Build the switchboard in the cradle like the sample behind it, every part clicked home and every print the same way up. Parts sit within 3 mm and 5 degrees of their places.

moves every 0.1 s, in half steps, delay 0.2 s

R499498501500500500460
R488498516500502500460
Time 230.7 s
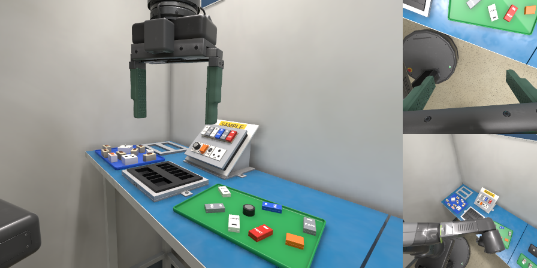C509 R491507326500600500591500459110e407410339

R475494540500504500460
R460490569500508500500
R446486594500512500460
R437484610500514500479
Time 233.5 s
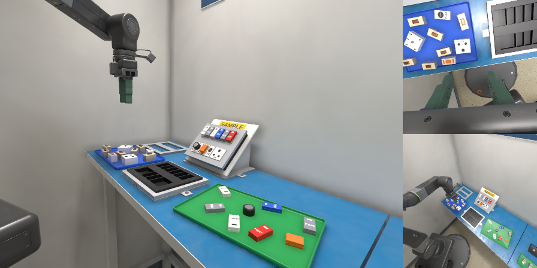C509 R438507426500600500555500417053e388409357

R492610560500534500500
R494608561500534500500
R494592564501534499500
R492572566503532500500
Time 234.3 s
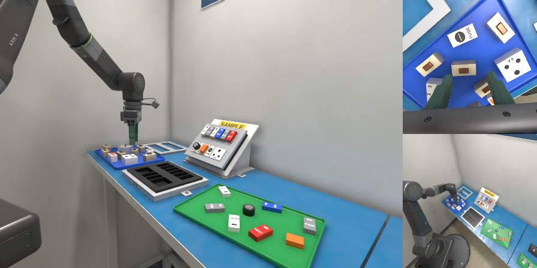C509 R435545452500600500512500401053e398424394

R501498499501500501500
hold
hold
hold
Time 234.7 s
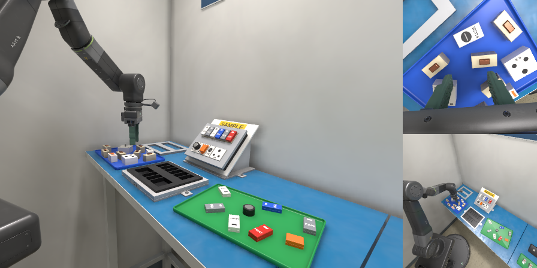C509 R435546454500600500510500401053e398425396

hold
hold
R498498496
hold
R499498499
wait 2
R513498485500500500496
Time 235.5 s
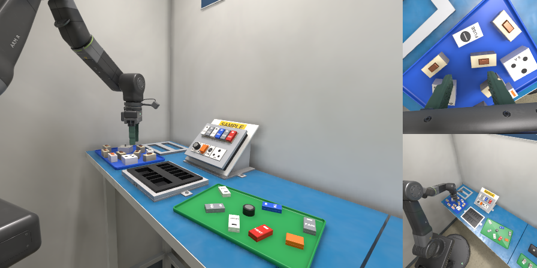C509 R435546454500600500510500401053e398425395

R527498473
R529498470500498500500
R523500475
R512500484
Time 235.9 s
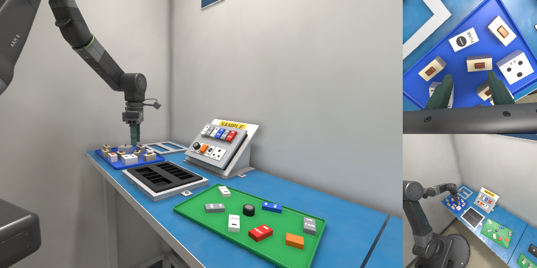C509 R437546452500600500510500401053e400425394

hold
hold
hold
hold
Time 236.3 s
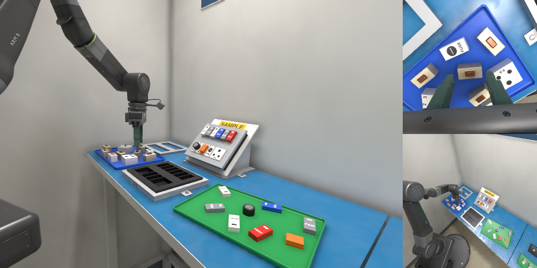C509 R441546448500600500511500401049e401424393

hold
R499512499
R500526497
R500534497
R500534500
R499526499
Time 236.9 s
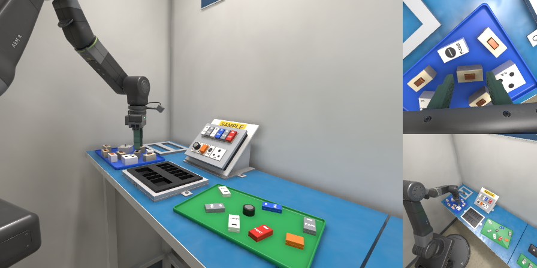C509 R441550448500600500511500401049e402425394

R499518499
R500508497
hold
hold
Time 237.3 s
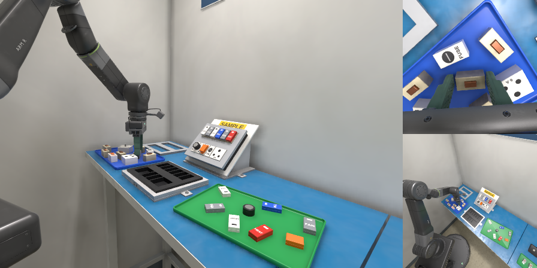C509 R441555448500600500511500401049e403428398

R499498499500500500460
R499498499500500500460
R499498499500500500460
hold
R499498499500500500460
R500498497500500500490
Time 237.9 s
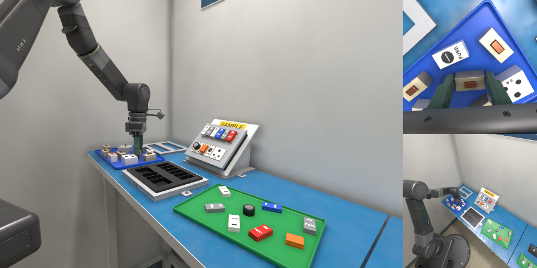C509 R441555448500600500511500401044e403428398

R500498497501500499490
R499498499501500499490
hold
R500500500
hold
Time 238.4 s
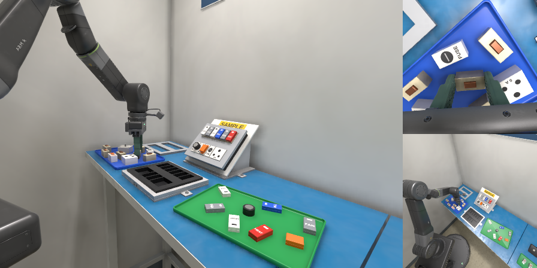C509 R441555448500600500511500401043e403428398

hold
hold
R500472497
R501448496500502500500
R510438485500506500500
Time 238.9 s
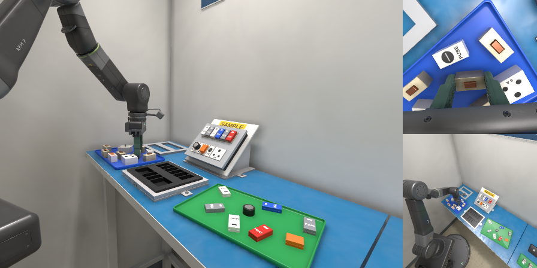C509 R441555448500600500511500401043e403428398

R527448470499516501500
R552466445500536500500
R573486421500556500500
R582496407500568500500
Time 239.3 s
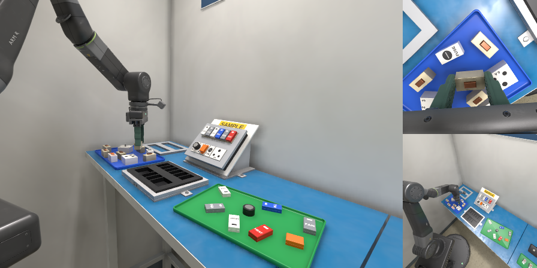C509 R444544445500600500505500400043e402423390

R584498409500574500500
R577504416500576500500
R565508427499572499500
R547512448499554499500
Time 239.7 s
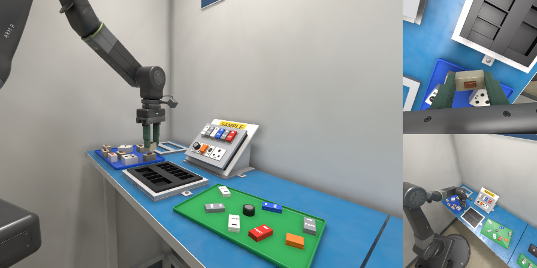C509 R461542427499600500459500409043e410421382

R529516467499536499500
R512510484499518499500
R502502494
hold
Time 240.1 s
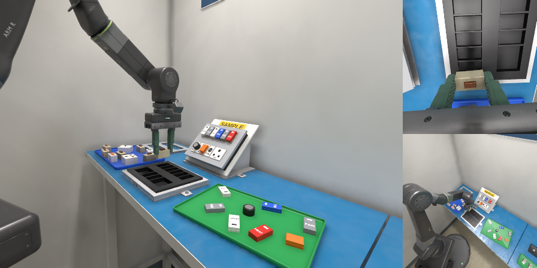C509 R472545415500600500425500434043e416422379

hold
hold
hold
R497498500
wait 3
R497510497
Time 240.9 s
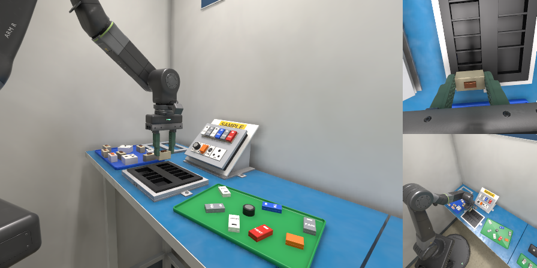C509 R472545415500600500424500436043e417422379

R497522497
R496524499
R497520500
R499518499503500500500
R497518497
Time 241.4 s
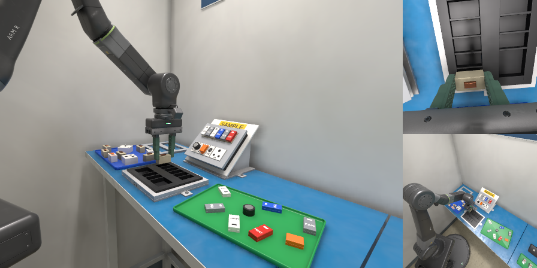C509 R472549415500600500424500436043e418423380

R497524497
R499526499
R499520499
R499524499
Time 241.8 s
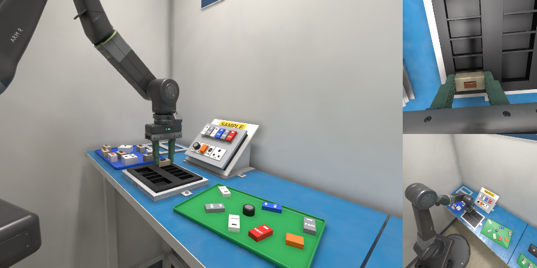C509 R472554415500600501424500436043e420425382

hold
hold
R499514499
R499504499
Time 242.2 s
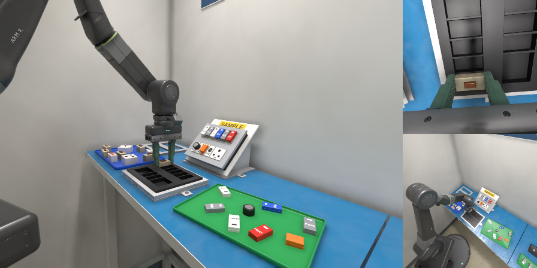C509 R472554415500600501424500435043e421425383

R499498499
R499492499
R499492499500500500500
hold
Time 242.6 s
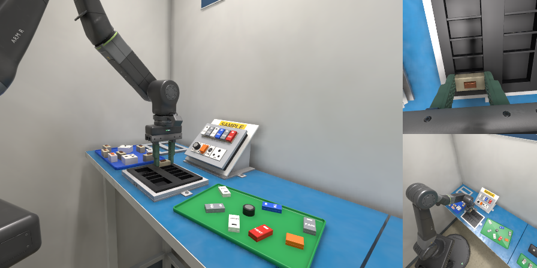C509 R472554415500600500424500436043e420425382

hold
R499500499
R499504499499500499510
R499504499499500499509
R497500500500500500500
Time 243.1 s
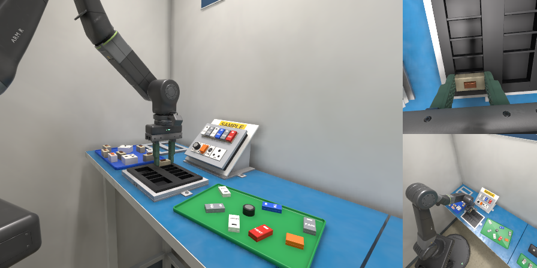C509 R472554415500600501424500436043e420425382

hold
hold
hold
R499494499
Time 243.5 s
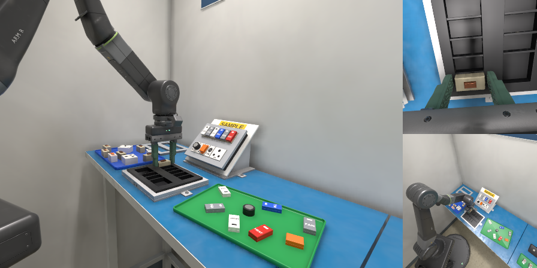C509 R472554415500600500424500436052e420425382

R499476499
R496458502
R484456518500498500500
R468464539500494500500
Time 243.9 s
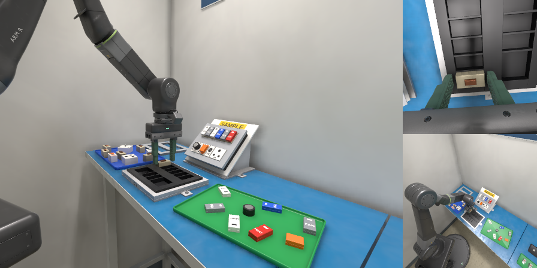C509 R472551415500600500424500436052e420424382

R453480562500492500500
R441492579500490500500
R441500579500488500500
R447502568500488500500
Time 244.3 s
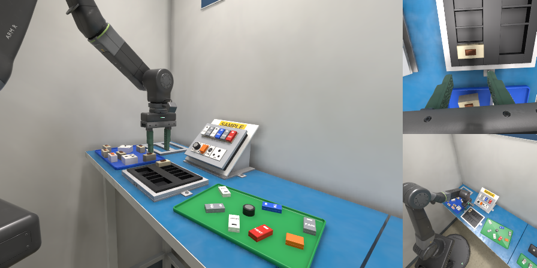C509 R465545425500600500427500432052e413422382

R462504549500492500500
R475504531500494500500
R487502515
hold
